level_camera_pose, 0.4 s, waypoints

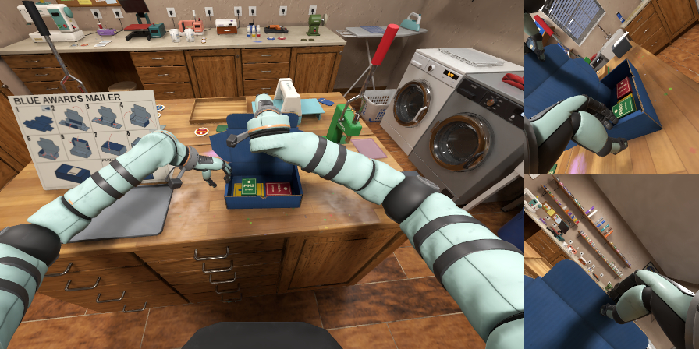R 0 289 491, 0 77 64, -1 -64 77, 0, tips 13 32 104, 19 43 106, 3 43 105. L -128 463 406, 11 99 5, -90 12 -43, 26, tips 13 -20 105, 18 -59 106, 3 -58 105. Base. Head 0 42. Camera 540, 0 73 69, 100 0 0
R500572373500577564499436577000t500500500i500500500m500500500 L468616352511599505410512457026t500500500i500500500m500500500 B500500500 E500500

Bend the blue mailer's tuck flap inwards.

R500574369500554584500416554000t504527486i497482491m501492496 L468617351509599504410510458027i500498501 E500501
